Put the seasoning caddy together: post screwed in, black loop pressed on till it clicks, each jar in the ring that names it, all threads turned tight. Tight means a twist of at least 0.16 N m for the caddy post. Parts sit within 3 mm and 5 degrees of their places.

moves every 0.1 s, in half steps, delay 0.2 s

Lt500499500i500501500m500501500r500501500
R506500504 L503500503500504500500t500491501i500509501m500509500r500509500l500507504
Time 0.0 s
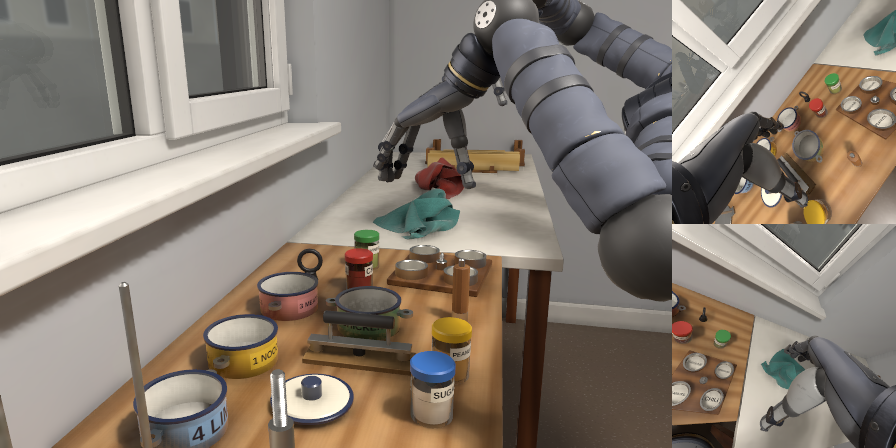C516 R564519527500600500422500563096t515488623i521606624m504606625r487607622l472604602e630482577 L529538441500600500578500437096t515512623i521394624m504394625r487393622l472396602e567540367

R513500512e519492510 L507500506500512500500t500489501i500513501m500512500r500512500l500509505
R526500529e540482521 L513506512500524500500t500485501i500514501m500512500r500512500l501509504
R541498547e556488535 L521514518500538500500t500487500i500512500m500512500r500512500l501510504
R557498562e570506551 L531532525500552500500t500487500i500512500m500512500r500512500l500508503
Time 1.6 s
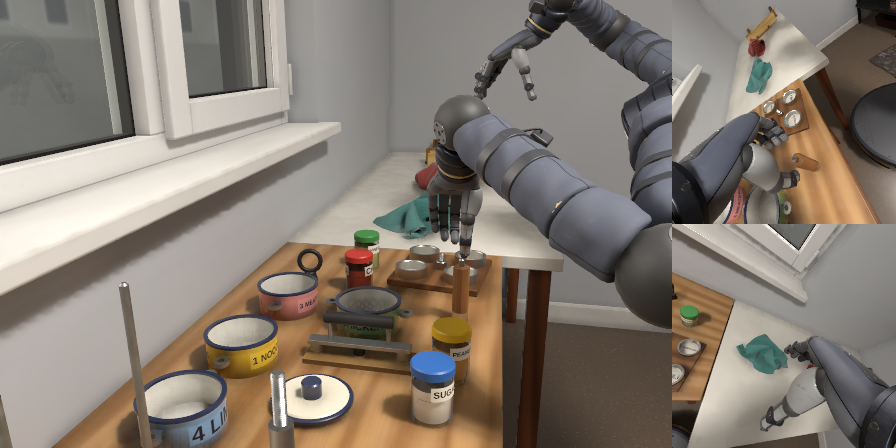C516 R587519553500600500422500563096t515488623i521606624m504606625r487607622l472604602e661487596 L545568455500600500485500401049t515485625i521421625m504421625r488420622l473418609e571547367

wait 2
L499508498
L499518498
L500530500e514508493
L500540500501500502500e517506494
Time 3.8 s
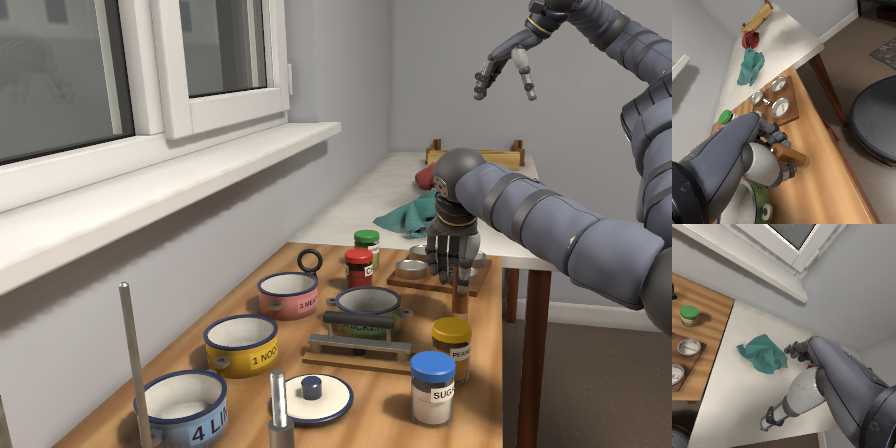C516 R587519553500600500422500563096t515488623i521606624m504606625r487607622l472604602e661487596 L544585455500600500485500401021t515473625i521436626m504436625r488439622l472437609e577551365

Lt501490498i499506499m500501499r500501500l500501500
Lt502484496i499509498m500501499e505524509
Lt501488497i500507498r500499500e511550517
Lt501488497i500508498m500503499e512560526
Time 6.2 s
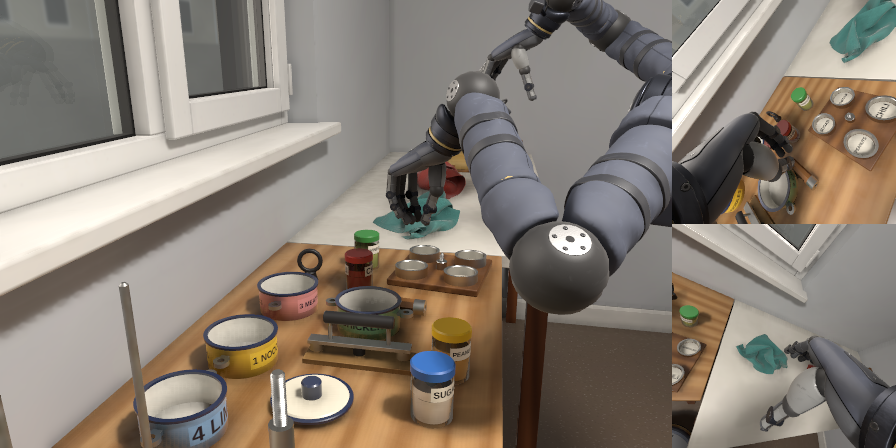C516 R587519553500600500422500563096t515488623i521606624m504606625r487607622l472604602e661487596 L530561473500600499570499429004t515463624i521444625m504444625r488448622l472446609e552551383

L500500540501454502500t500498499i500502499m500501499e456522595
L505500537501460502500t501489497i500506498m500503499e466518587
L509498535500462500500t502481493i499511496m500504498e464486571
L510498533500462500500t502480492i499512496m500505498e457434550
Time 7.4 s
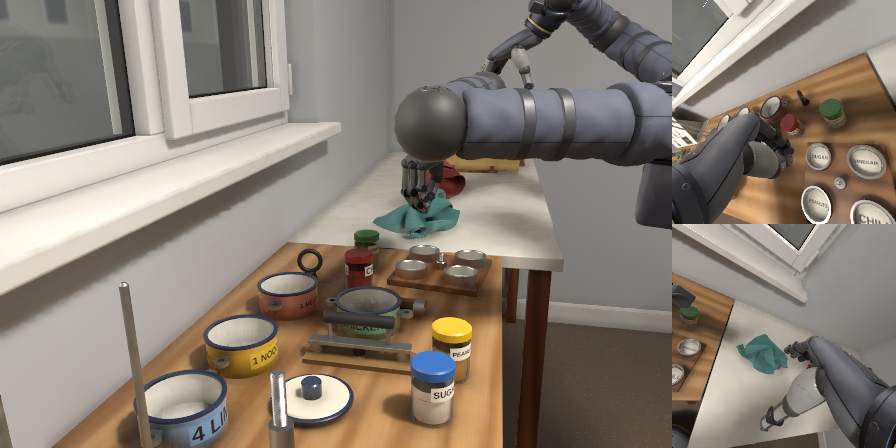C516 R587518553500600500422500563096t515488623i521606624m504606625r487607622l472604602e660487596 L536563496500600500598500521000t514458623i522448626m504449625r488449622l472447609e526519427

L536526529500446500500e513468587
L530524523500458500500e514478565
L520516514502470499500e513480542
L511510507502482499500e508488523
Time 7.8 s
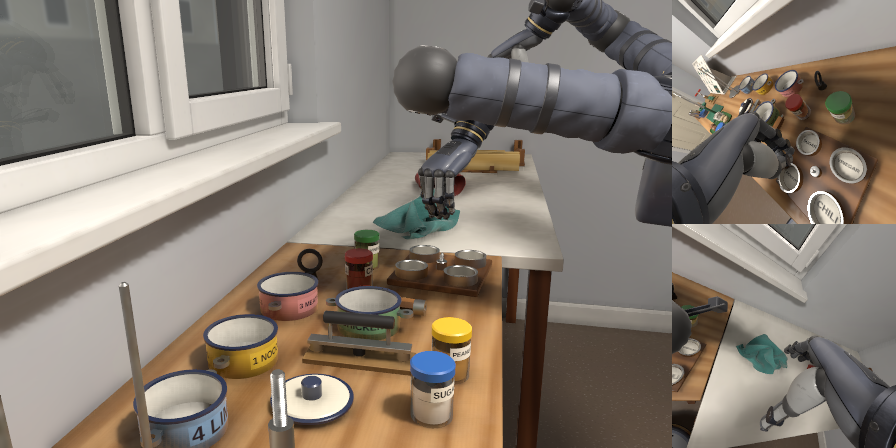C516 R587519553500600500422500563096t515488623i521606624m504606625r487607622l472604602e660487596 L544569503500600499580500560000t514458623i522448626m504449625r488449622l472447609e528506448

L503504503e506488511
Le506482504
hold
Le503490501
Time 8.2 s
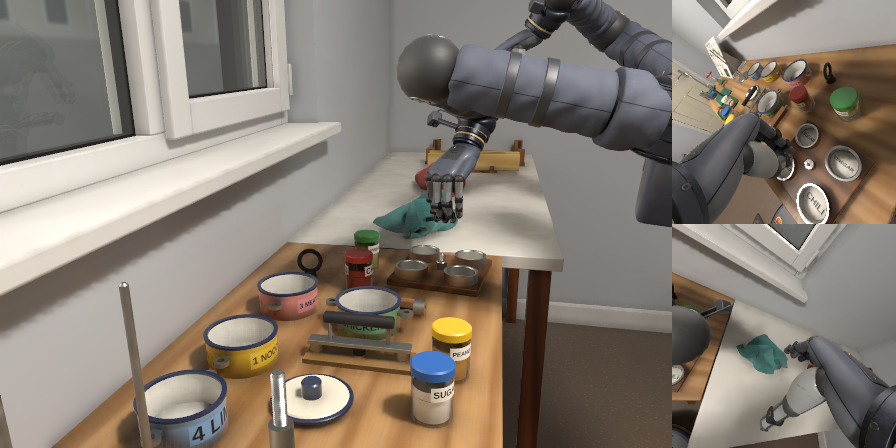C516 R587519553500600500422500563096t515488623i521606624m504606625r487607622l472604602e660487596 L546571505500600500572500569000t514458623i522448626m504449625r488449622l472447609e530503455

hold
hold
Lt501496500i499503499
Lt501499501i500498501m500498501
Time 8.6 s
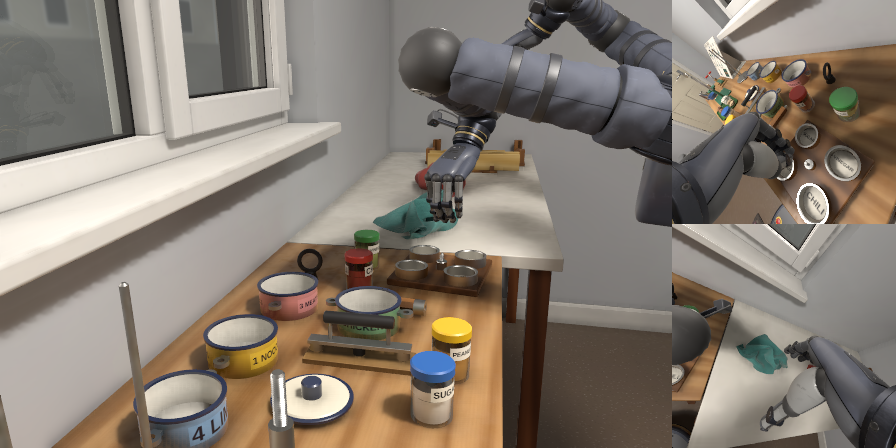C516 R587519553500600500422500563096t515488623i521606624m504606625r487607622l472604602e660487596 L546571505500600500573500569000t514458623i522448626m504449625r488449622l472447609e531500455

Lt500512503i501486503m500488503r501503497l501501499
Lt500529503i503463502m500475504r503515478l506511490
Lt501543501i501457499m501456501r503516458l510518471
Lt501544497i501458496m502458498r502507454l507512458
Lm502471497r500496467l501502464
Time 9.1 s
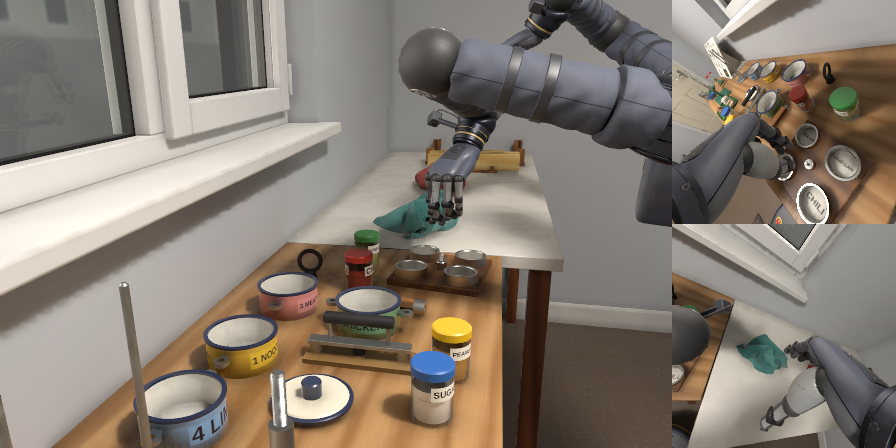C516 R587519553500600500422500563096t515488623i521606624m504606625r487607622l472604602e660487596 L546571505500600500573500569030t515475627i523428629m504432628r490460609l476455604e531500455

Lm501486497r499494486l498496479
Ll499497492
Lt499497500i500501500m500500499l500499496
L499500498500504500500t500487501i500509500m500510500r500499499l500500498e501492497
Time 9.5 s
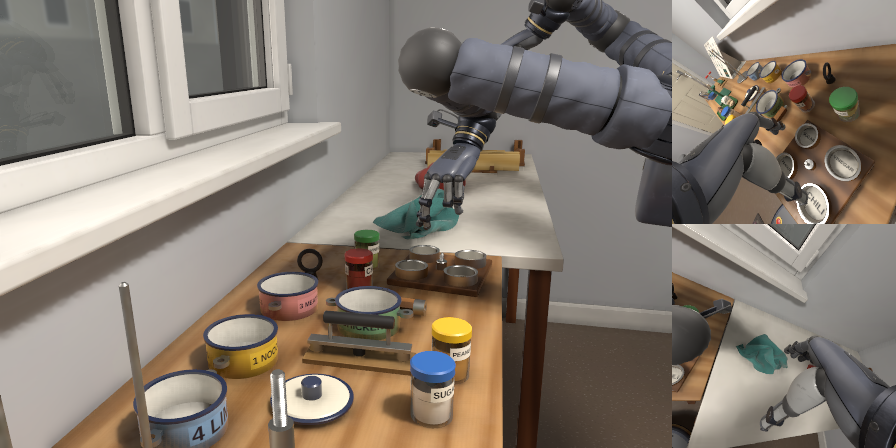C516 R587519553500600500422500563096t515488623i521606624m504606625r487607622l472604602e660487596 L546571505500600500573500569096t515511623i524397625m506395626r490461567l479461562e531500455

L498500494499510498500t500485501i500511500m500512500e504482494
L495498487497522499500t500487500m500513500e508466486
L493498481497534499500t500488500i500509499m500512500e510454475
L488498474497548497500t499487500i500512500m500512500e505462456
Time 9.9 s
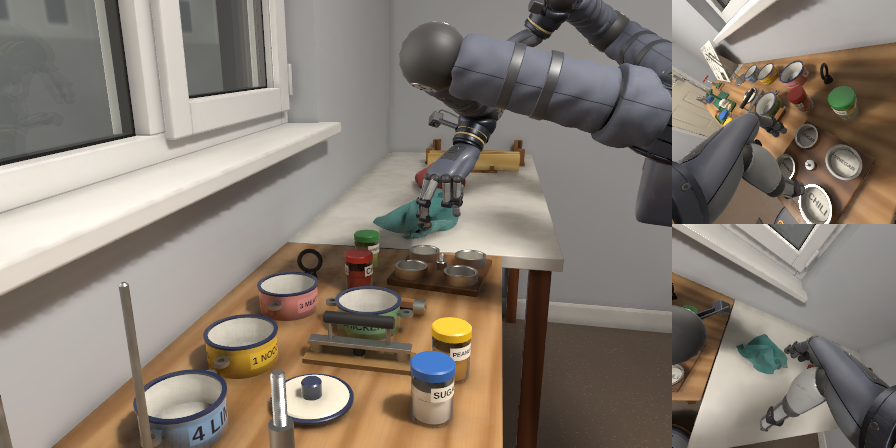C516 R587519553500600500422500563096t515488623i521606624m504606625r487607622l472604602e660487596 L545571504501600500577500564078t516498625i523407626m506404625r490460566l479461560e531498454

L484500468495558498500t500491500i500512500m500512500e496482437
L483500466495564498500i500512500m500512500e493496424
L485500465495566498500t500497500i500505500m500505500e493510411
L485500465494566500500i500505500m500505500e494520404
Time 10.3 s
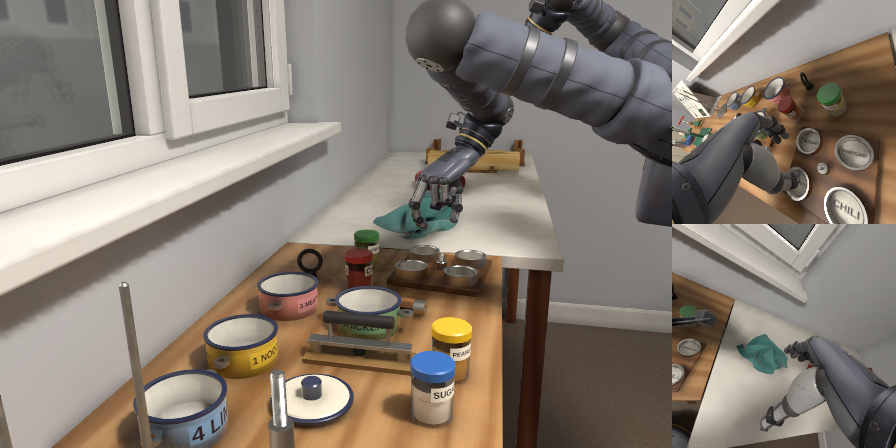C516 R587518553500600500422500563096t515488623i521606624m504606625r487607622l472604602e660487596 L543571498501600496595500530051t515485624i523420625m506419625r490460566l479461560e532491445

L484500463494564502500t500497500e502518397
L484498463494564502500t500496500
L485500465494566502500t500496500i500502500m500502500e517544379
L485500465494566502500t500499500i501500500m500501500e526564373
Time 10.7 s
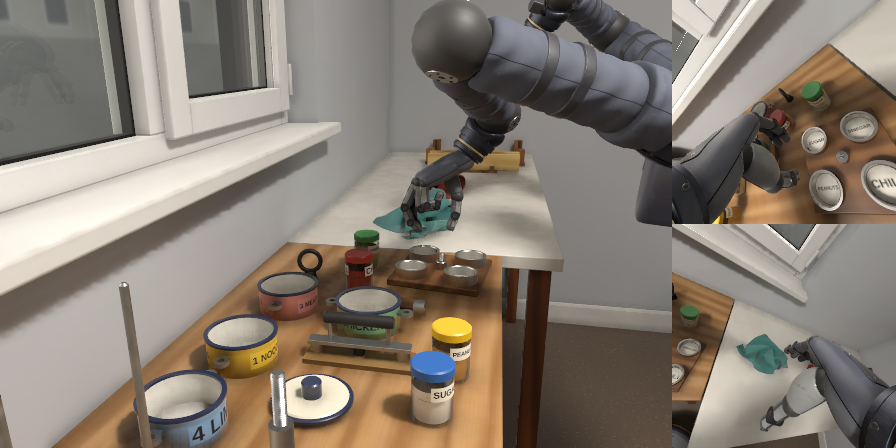C516 R587519553500600500422500563096t515488623i521606624m504606625r487607622l472604602e660487596 L539571490498600492598500480042t515483624i523426625m506425625r490460566l479461560e531494424

L485500465494566502500t500499500e538572377
L486500462495566504500i500499500e552574381
L486502462496566506500
L486506462496566506500
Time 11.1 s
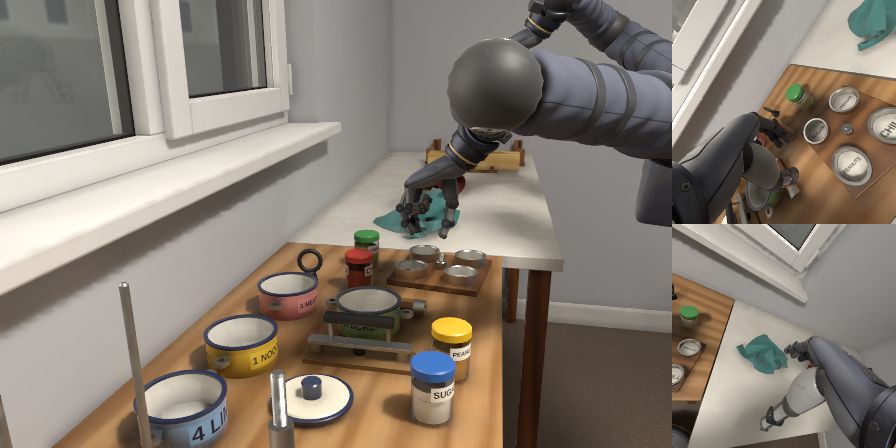C516 R587518553500600500422500563096t515488623i521606624m504606625r487607622l472604602e660487596 L535570482492599490576500435039t515480624i524426625m506426625r490460566l479461560e537506397

L484510463498566505500
L484518461498566505500
L484526461498568507500
L484530463498568507500
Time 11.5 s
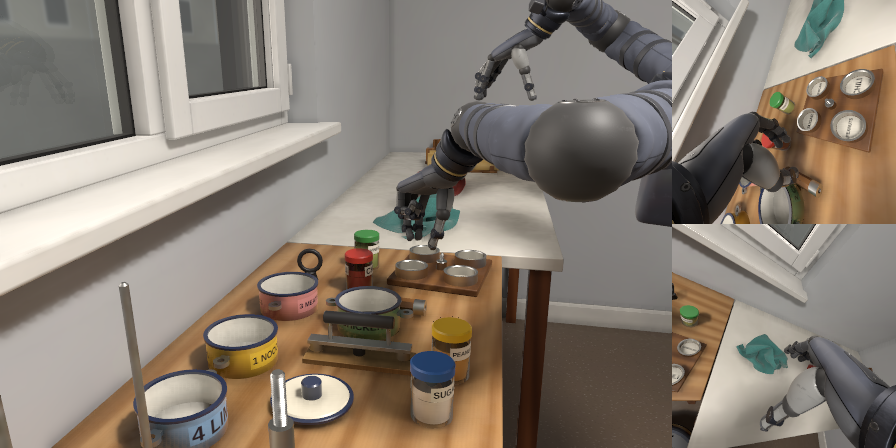C516 R587519553500600500422500563096t515488623i521606624m504606625r487607622l472604602e660487596 L532572474484598494536500407039t515480624i524426625m506426625r490460566l479461560e551520376

L484534463500566506500
L486534467500558506500e520516486
L488530473500550506500e507506495
L490520480501536504500e500496500
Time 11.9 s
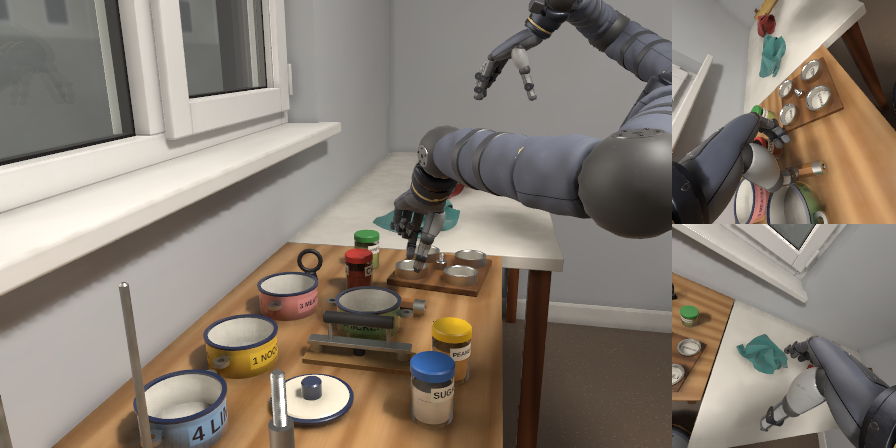C516 R587519553500600500422500563096t515488623i521606624m504606625r487607622l472604602e660487596 L528579466478598503487500401039t515480624i524426625m506426625r490460566l479461560e561526368

L495512487501522502500
L500506494499512503500
hold
L500500500
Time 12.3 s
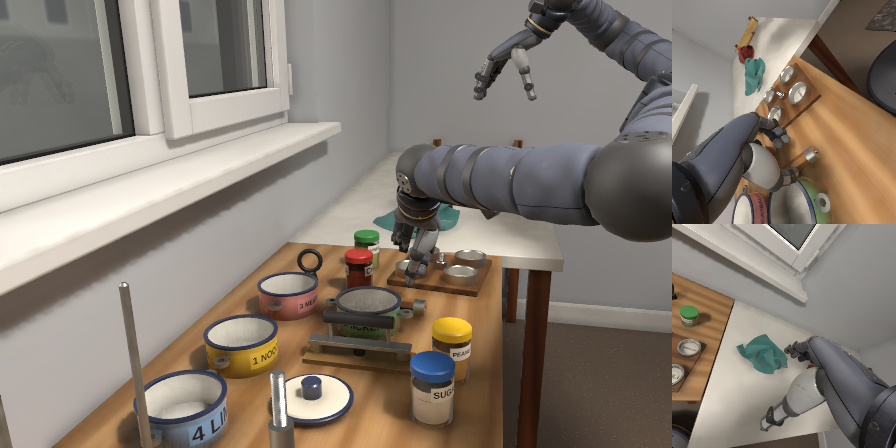C516 R587519553500600500422500563096t515488623i521606624m504606625r487607622l472604602e660487596 L526583462477597509464500407039t515480624i524426625m506426625r490460566l479461560e562526367

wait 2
L501506502
L501516504
L501526504
L501532502
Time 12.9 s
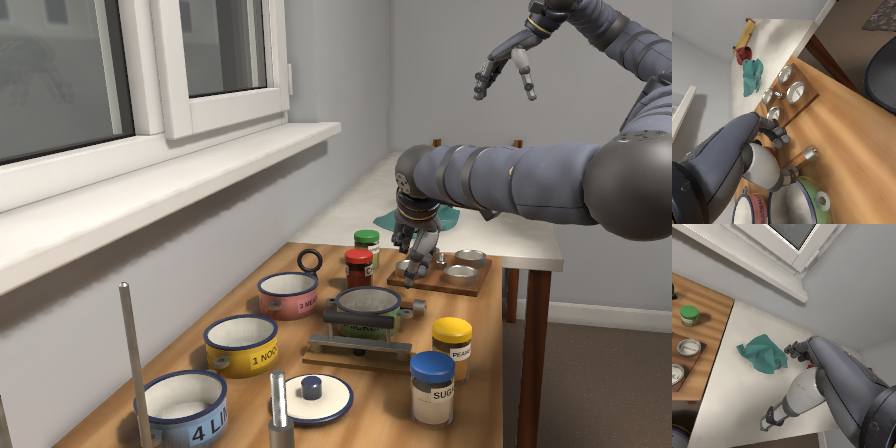C516 R587519553500600500422500563096t515488623i521606624m504606625r487607622l472604602e660487596 L526584463477597509464500407039t515480624i524426625m506426625r490460566l479461560e562526367

L501536502
L501536502
L500530500
L500524500t500496500i500504500m500504500
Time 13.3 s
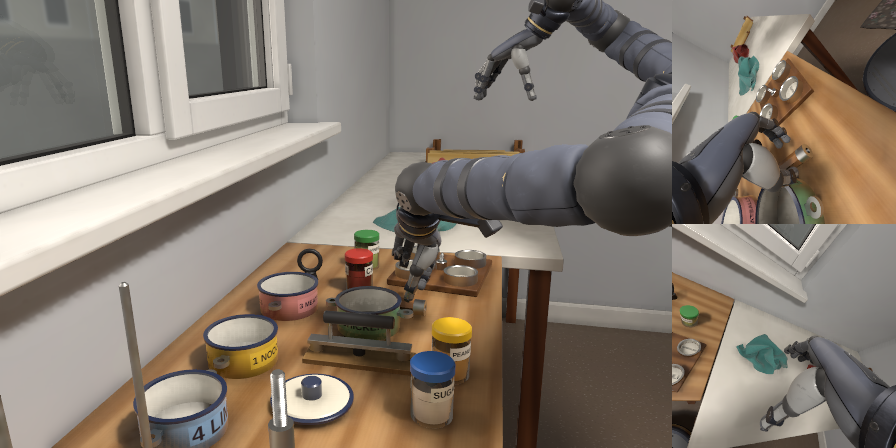C516 R587519553500600500422500563096t515488623i521606624m504606625r487607622l472604602e660487596 L527591463477597509464500407039t515480624i524426625m506426625r490460566l479461560e560525369

L502518499t500495500i500505500m500505500
L502512499t500495500i500505500
Lt500496500i500505500m500505500
Lt500496500i500505500m500505500
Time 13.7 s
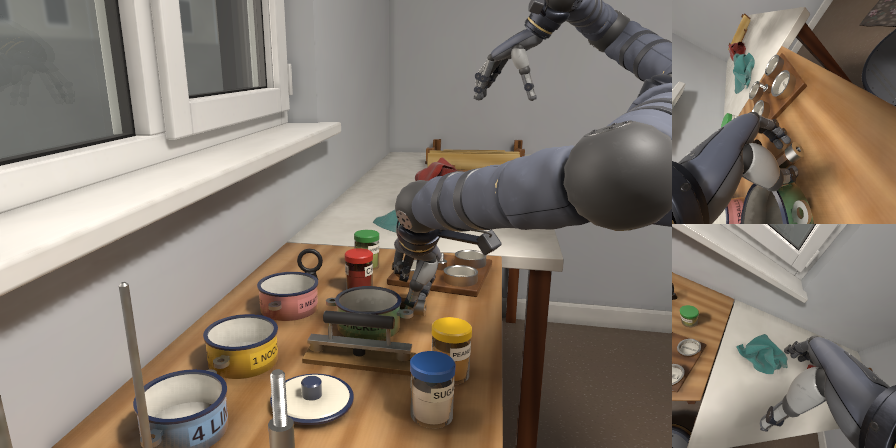C516 R587519553500600500422500563096t515488623i521606624m504606625r487607622l472604602e660487596 L527596463477597509464500407033t515477624i524429625m506429625r490460566l479461560e558525370

Lt500496500i500505500m500505500
Lt500495500i500505500m500505500
L500500500t500501500i500505500m501500500
Lt500493498i500503499m500503499
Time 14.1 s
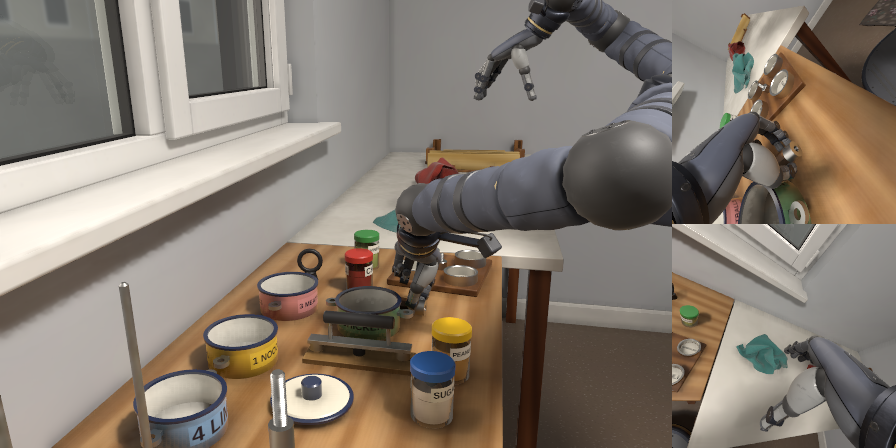C516 R587519553500600500422500563096t515488623i521606624m504606625r487607622l472604602e660487596 L527597463477597509464500407024t515473625i524435625m506434625r490460566l479461560e558525370

L500500500499500498500t501482494i499507497m500508496r500500497l500500498
Lt503471490i498511496m499512495l501500497
L500500500t503472489i498513495m499513494r500500497
Lt503472490m499514494r500500497l501499497
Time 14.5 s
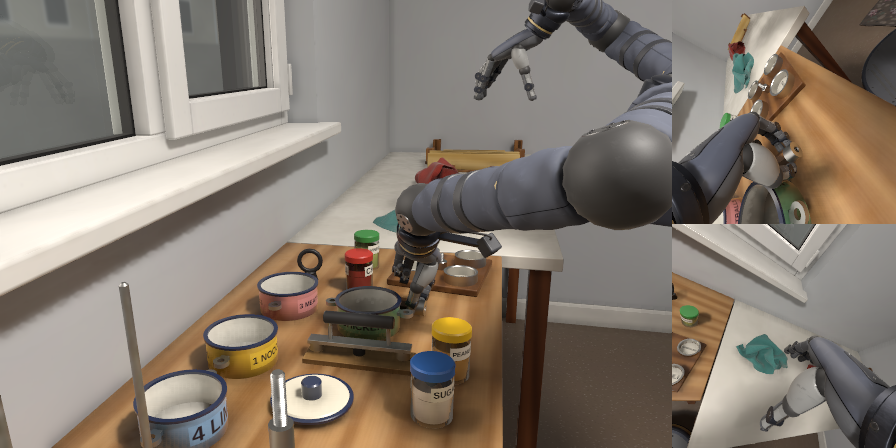C516 R587519553500600500422500563096t515488623i521606624m504606625r487607622l472604602e660487596 L527597463477597509464500407021t515472624i524436625m506435625r490460565l479461559e558524370

Lt503473490i498514495r500500497
L500494500500504500500l500500498
L500490500500508500500r500500497l500500498
L503486501500512500500
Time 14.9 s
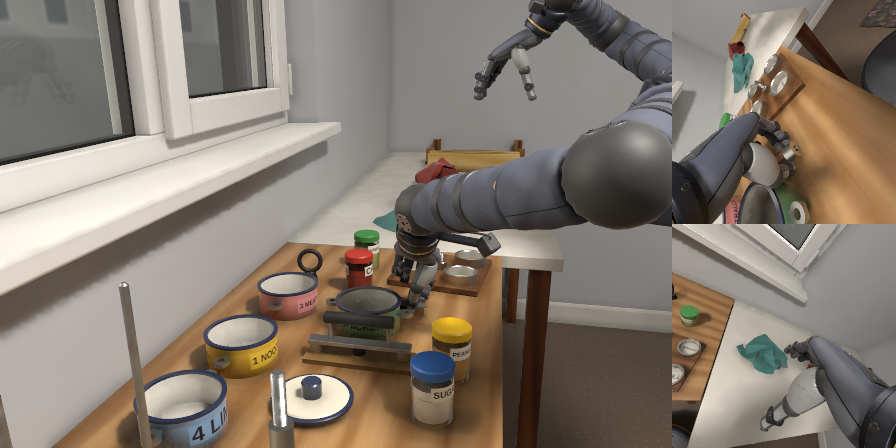C516 R587519553500600500422500563096t515488623i521606624m504606625r487607622l472604602e660487596 L527597463477597509464500407020t515471624i524436625m506436625r490460561l479460556e558524370

L504486500500518500500r500499497l500499498
L507488502500528500500
L508492504500536500500
L508496504500540500500r499499499l500499498
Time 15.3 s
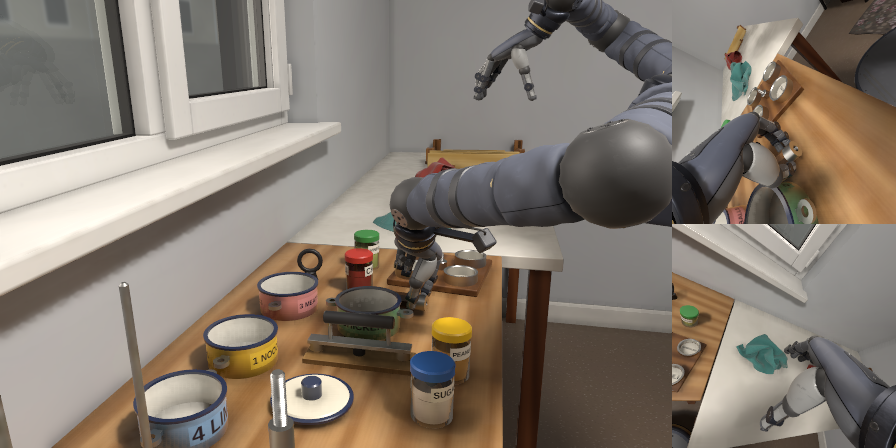C516 R587519553500600500422500563096t515488623i521606624m504606625r487607622l472604602e660487596 L527595463478597511455500411020t515471624i524436625m506436625r491460558l479460553e558524370

L510500503500542500500
L509502501500544500500
L507504502500542500500r500499499
L508508504500536500500
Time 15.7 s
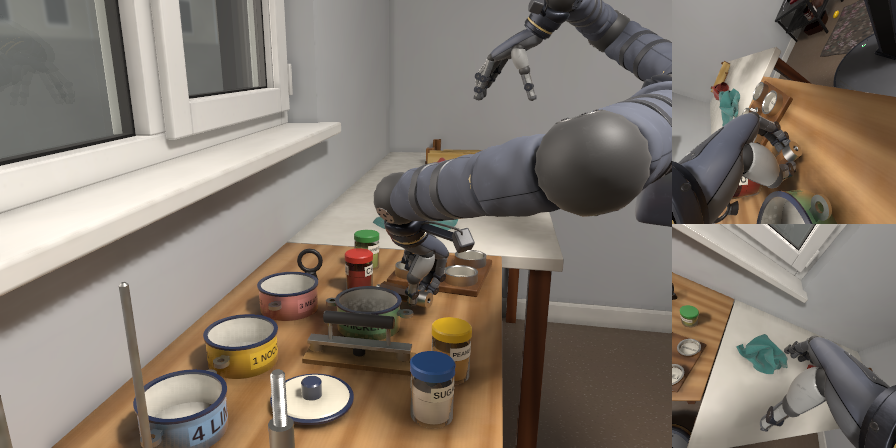C516 R587519553500600500422500563096t515488623i521606624m504606625r487607622l472604602e660487596 L529594464482597517431500428020t515471624i524436625m506436625r490458557l478458551e553522375

L508510504500530500500
L504510500500522500500
L503508501500516500500
L500506500
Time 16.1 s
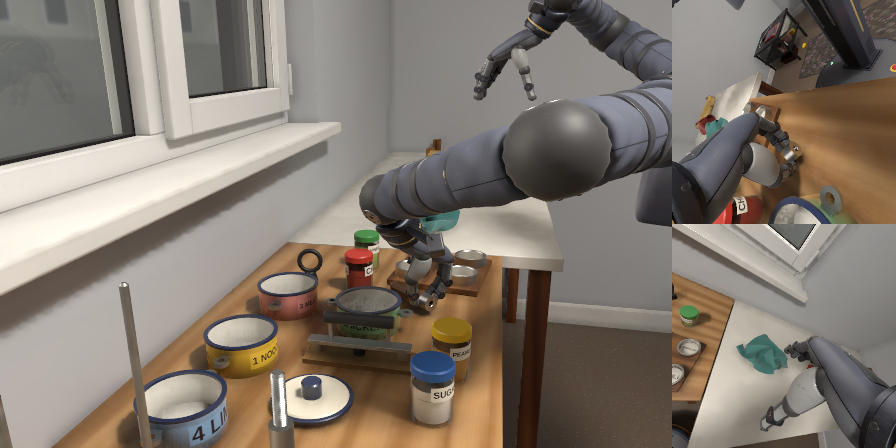C516 R587519553500600500422500563096t515488623i521606624m504606625r487607622l472604602e660487596 L531595465488597521413500450020t515471624i524436625m506436625r490458556l478458551e547520380

L500504500500502500500
hold
hold
Lt502479493i498510497m500510496
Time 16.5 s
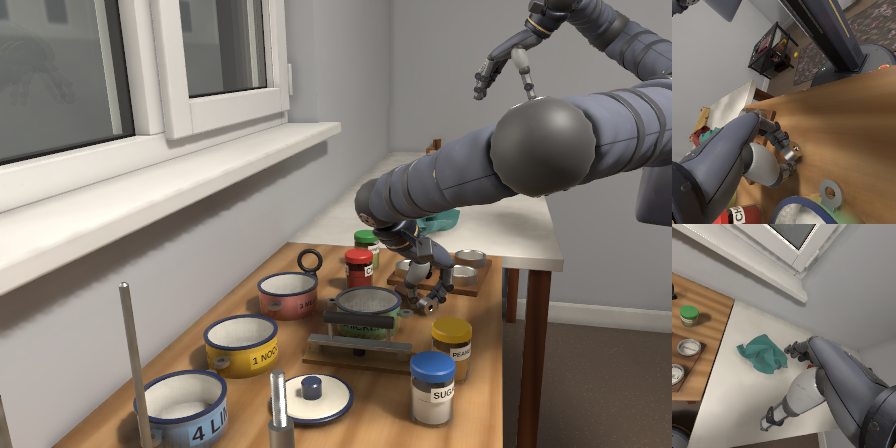C516 R587519553500600500422500563096t515488623i521606624m504606625r487607622l472604602e660487596 L531597465490597522410500457020t515471624i524436625m506436625r490458556l478458551e545520382

L500500500t501493498i499504499m500504499
Lt500501500i500499500m500499500
Lt500502500i500498500m500498500
Lt500503500i500497500m500497500
Lt500504500i500496500m500496500
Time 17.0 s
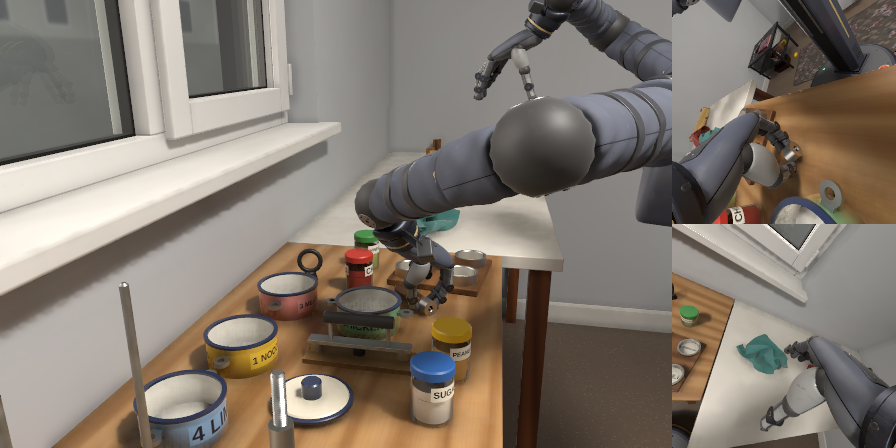C516 R587519553500600500422500563096t515488623i521606624m504606625r487607622l472604602e660487596 L531597465490597522410500457024t515473624i524435625m506434625r490458556l478458551e545520382

Lt500510500i500490500m500490500r500500503l500501504
Lt500508500r500501504l500501503
Lr500502507l501502506
Lr500501504l500501503
Lr500500504l500500503
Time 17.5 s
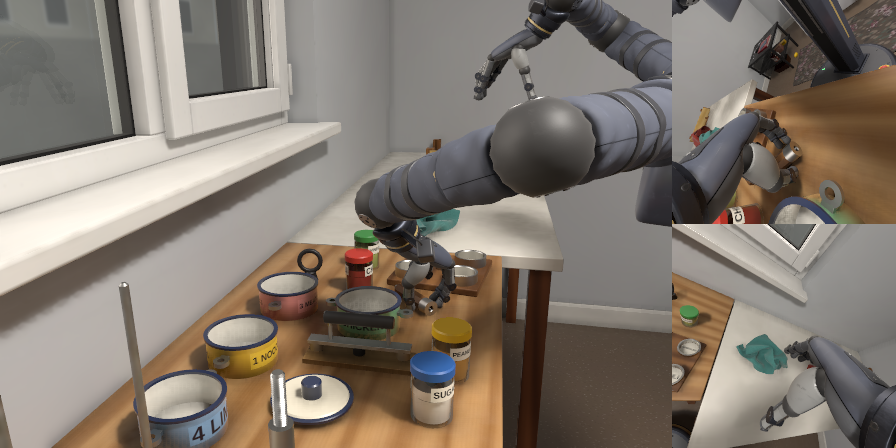C516 R587519553500600500422500563096t515488623i521606624m504606625r487607622l472604602e660487596 L531597465490597522410500457040t515481624i524426625m506426626r490458559l478459553e545520382

Lr500500502l500500502
Lr500500502
L501496502500494500500r500500502
L501490502500486500500r500500502l501500501
L501482502501476502500r500501501
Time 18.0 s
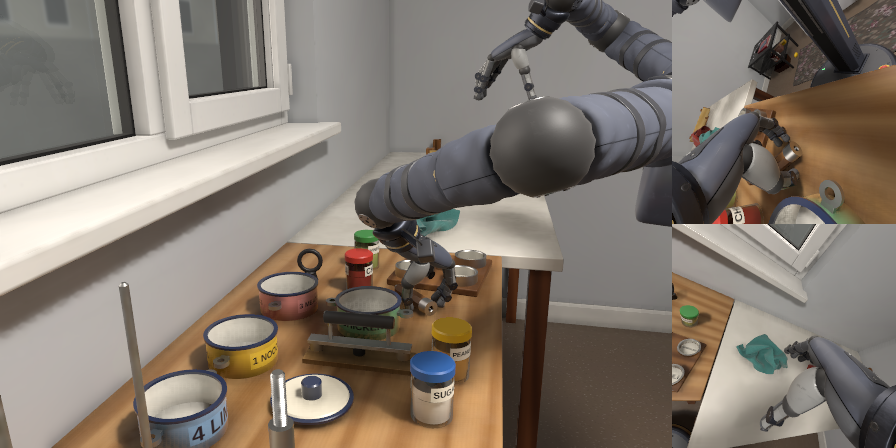C516 R587519553500600500422500563096t515488623i521606624m504606625r487607622l472604602e660487596 L531597465490597522410500457044t515483624i524424625m506424625r490459564l478460558e545520382

L500474504501464502500
L499464509503450501500l500501501
L499460509503440501500
L499462509501436502500
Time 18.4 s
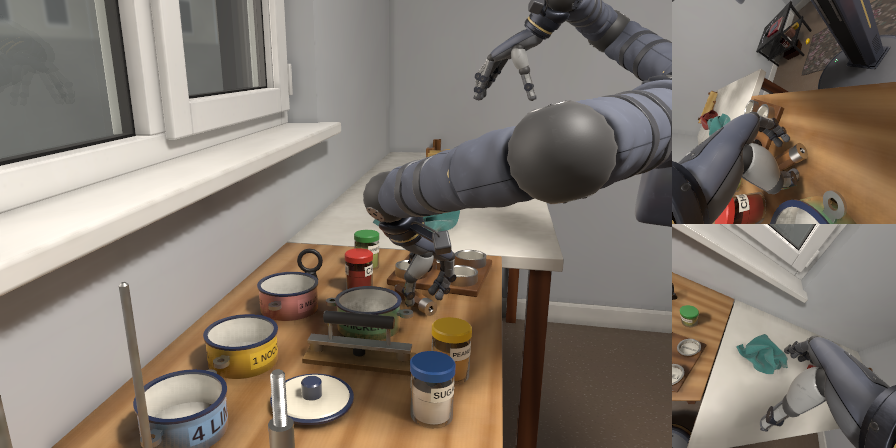C516 R587519553500600500422500563096t515488623i521606624m504606625r487607622l472604602e660487596 L531593466485597520419499441044t515483624i524424625m506424625r490460566l479460559e549521378

L498464511501436502500
L498474511503436501500
L498484511501436502500
L498492511501434502500
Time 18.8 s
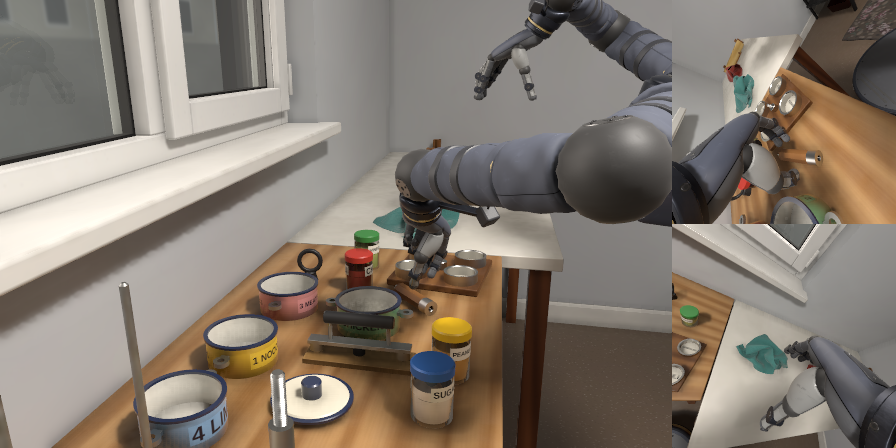C516 R587519553500600500422500563096t515488623i521606624m504606625r487607622l472604602e660487596 L530585467476596511455499411044t515483624i524424625m506423625r490460566l479461560e558524370

L498498511501434502500
L498500511501434502500
L495500510499434503500
L493500511499434503500
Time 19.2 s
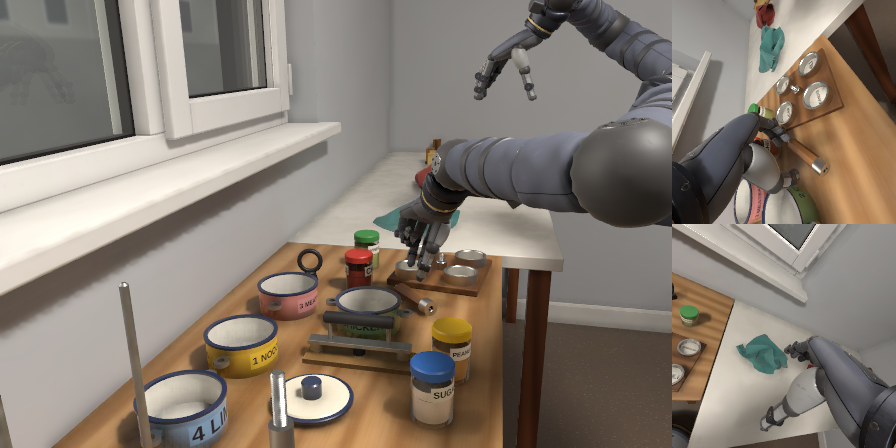C516 R587519553500600500422500563096t515488623i521606624m504606625r487607622l472604602e660487596 L530583469472596499503500400044t515483624i524424625m506423625r490460566l479461560e559524369

L492498514501434502500
Re499500498 L494498513501434502500e435474571
L493500511499434503500
L492498512497434503500
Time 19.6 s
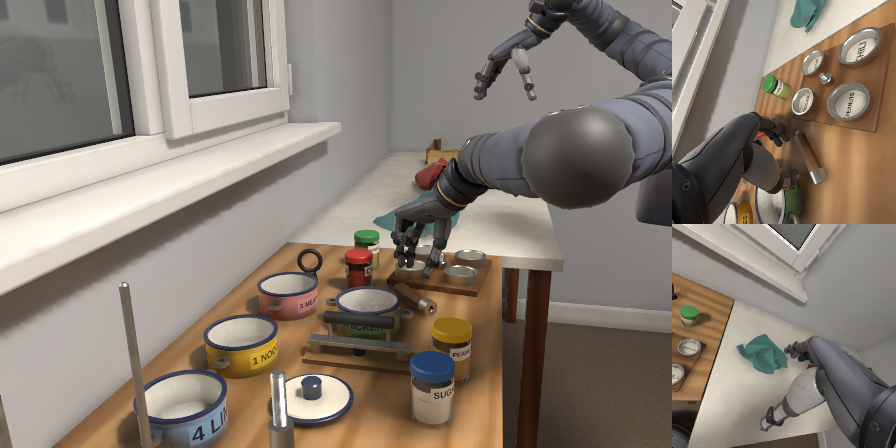C516 R587519553500600500422500563096t515488623i521606624m504606625r487607622l472604602e660487596 L529583471475596485550499413044t515483624i524424625m506423625r490460566l479461560e549521378

L493500511498434501500
L495500510498434501500
L495502510496436501500
L493504511496436501500e468492586
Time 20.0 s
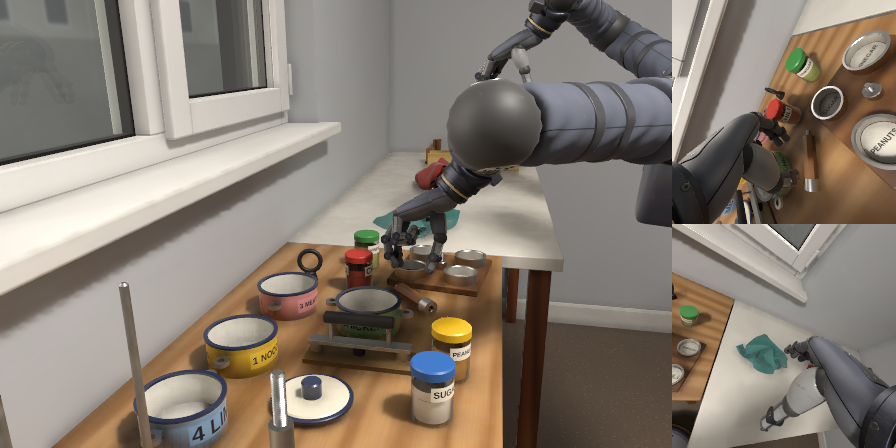C516 R587519553500600500422500563096t515488623i521606624m504606625r487607622l472604602e660487596 L528583473484595474585500448044t515483624i524424625m506423625r490460566l479461560e535516397

L493504509497434499500e478496579
L493506509497436499500e484500566
L495510508497438499500e489488568
L494510507498446501500e494476558
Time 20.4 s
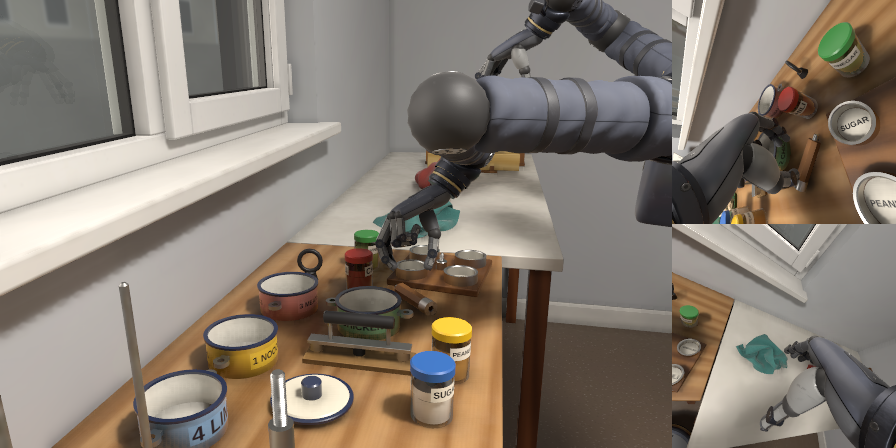C516 R587519553500600500422500563096t515488623i521606624m504606625r487607622l472604602e660487596 L527583475499594467600500495044t515483624i524424625m506423625r490460566l479461560e529514416

L496508506498458501500e497480544
L497506503500472500500e500492528
L498504501500482500500e500492517
hold
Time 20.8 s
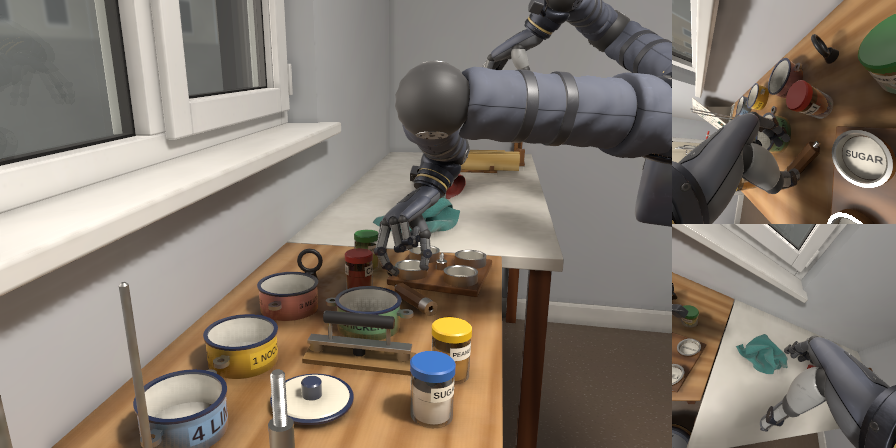C516 R587519553500600500422500563096t515488623i521606624m504606625r487607622l472604602e660487596 L526585477512594468593500536044t515483624i524424625m506423625r490460566l479461560e527511428

L498500501500498500500e502484506
hold
hold
hold
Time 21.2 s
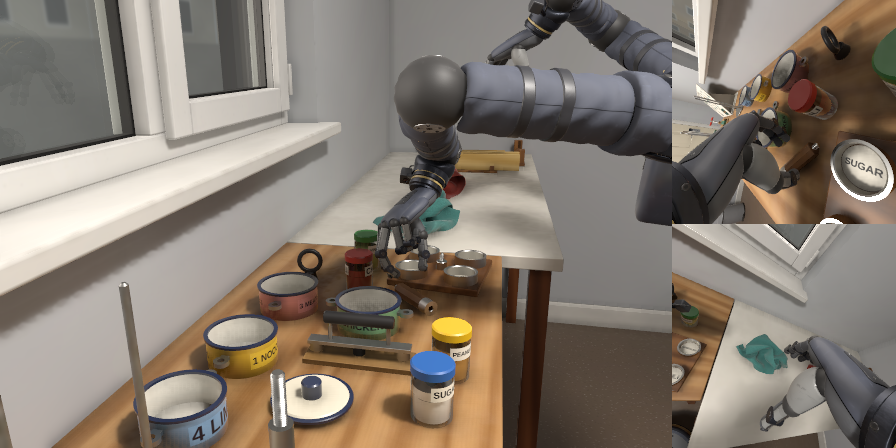C516 R587519553500600500422500563096t515488623i521606624m504606625r487607622l472604602e660487596 L526586477515594469590500543044t515483624i524424625m506423625r490460566l479461560e527509430

hold
L501506497
L500512496
L499520496
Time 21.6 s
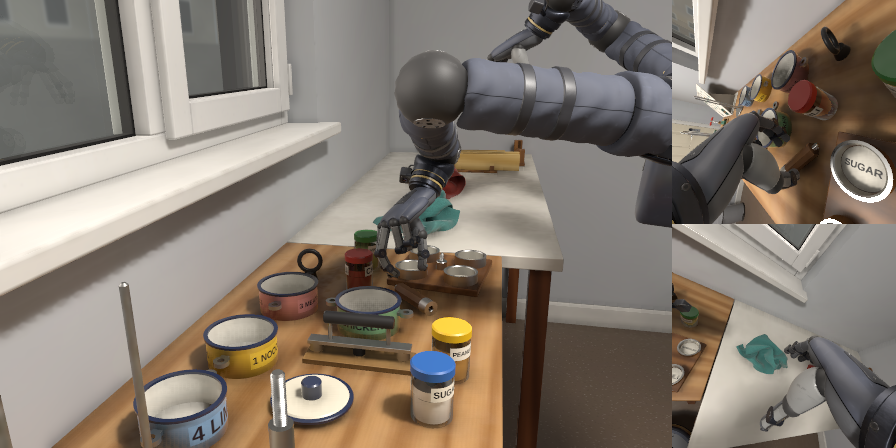C516 R587518553500600500422500563096t515488623i521606624m504606625r487607622l472604602e660487596 L526586477515594469590500543044t515483624i524424625m506423625r490460566l479461560e527508431

L499526498
L501530497
L499530498
L500526500
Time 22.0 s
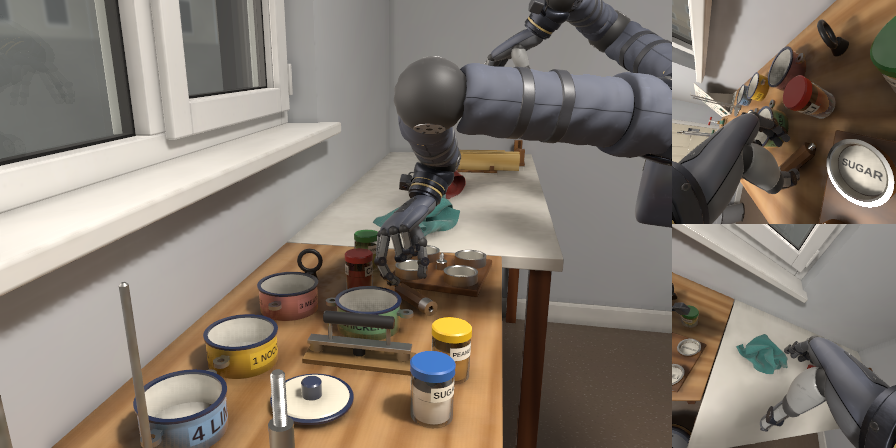C516 R587519553500600500422500563096t515488623i521606624m504606625r487607622l472604602e660487596 L526590476515594469590500543044t515483624i524424625m506423625r490460566l479461560e527511431

L500522500t500496500i500504500m500505500
L500514500t500495500i500505500
L502508499m500505500
L500504500t500496500i500505500m500505500
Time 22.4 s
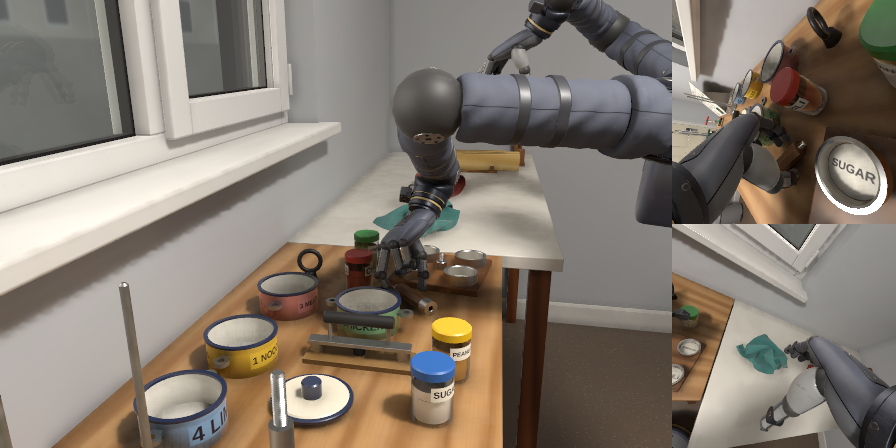C516 R587519553500600500422500563096t515488623i521606624m504606625r487607622l472604602e660487596 L525596476515594469590500543043t515482624i524425625m506424625r490460566l479461560e526514432

Lt500497500i500505500m500505500
Lt500497500m500505500
Lt500496500i500505500m500505500
Lt500496500i500505500m500505500
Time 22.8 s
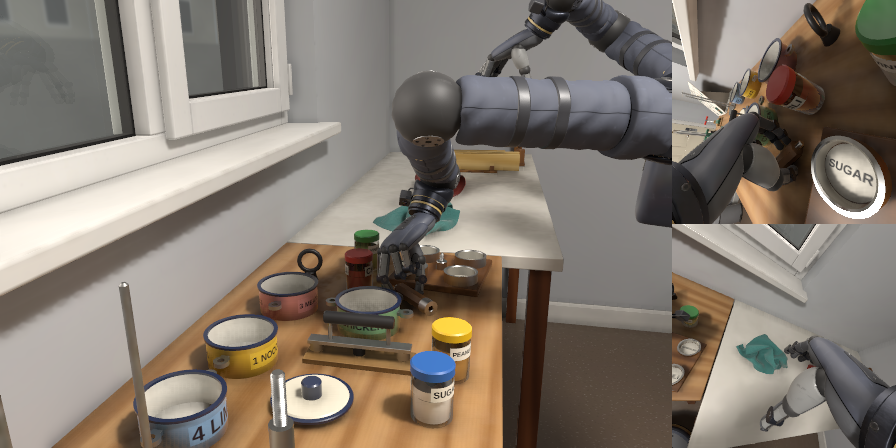C516 R587519553500600500422500563096t515488623i521606624m504606625r487607622l472604602e660487596 L525597476515594469590500543031t515477624i524431625m506431626r490460566l479461560e526514432

Lt500496500i500505500m500505500
Lt500501500i500505500m500501500
Lt500499500i500501500m500502499
Lt501488497i499505498m500506497r500500499l500499499
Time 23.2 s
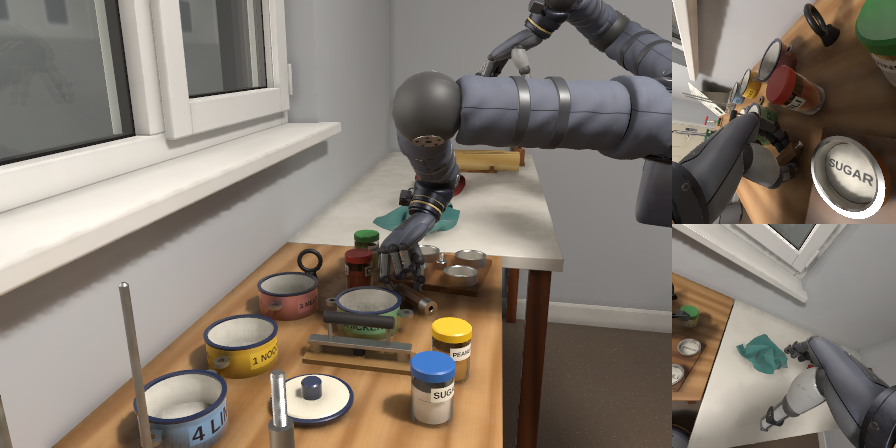C516 R587519553500600500422500563096t515488623i521606624m504606625r487607622l472604602e660487596 L525597476515594469590500543023t515474624i524436626m506436626r490460566l479461560e526514432

Lt502477493i499509496m500510495r500500497l501500497
Lt503470489i498513495m500514494
Lr500500497l501499497
L502498499t501477493i498511497m499511496r500500497l501499497
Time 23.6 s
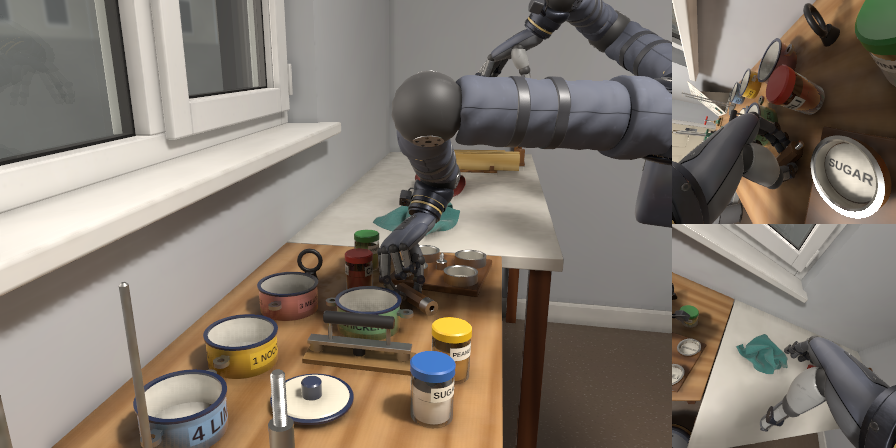C516 R587519553500600500422500563096t515488623i521606624m504606625r487607622l472604602e660487596 L525597476515594469590500543021t516473624i523438625m506437625r490460565l479461559e526514432

L502488499t501481495i499509498m499509497
L500474500m499510496r500500497l500500498
L499452503503502501500t501481494i499509497r500500497l500500498
L500430504505506502500e506458476
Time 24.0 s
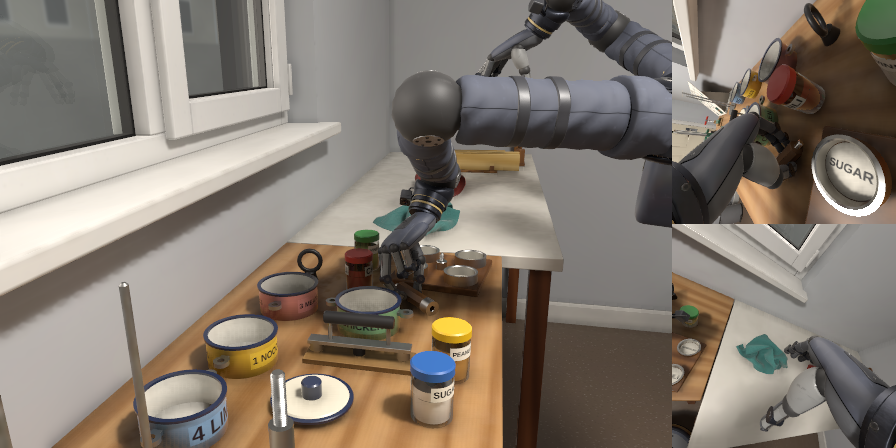C516 R587519553500600500422500563096t515488623i521606624m504606625r487607622l472604602e660487596 L526596476515594469590500543020t516472624i523437625m506437625r490460561l479460555e526514432

L502416510512510504500t501478492i498510496m499511495r500499498l500499498
L502412516520514508500t502475492i498512496m499513495
L501422521527520509500t502473490i498513495m499514494
L502442523532526512500r499499499l500499499
